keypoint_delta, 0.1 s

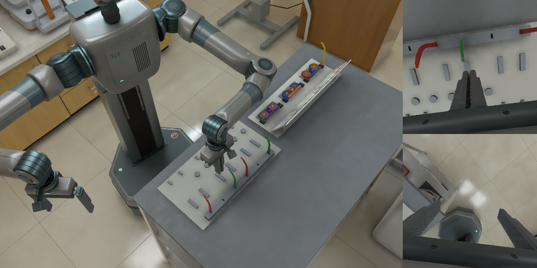R -491 1050 479, 1 100 0, -100 0 6, 128. L -12 1229 703, 3 100 -4, -69 -1 -72, 4. Base. Camera 1316, -5 81 58, 100 7 0

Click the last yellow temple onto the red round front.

R500500500 L533500564501501507495501500 B500500500
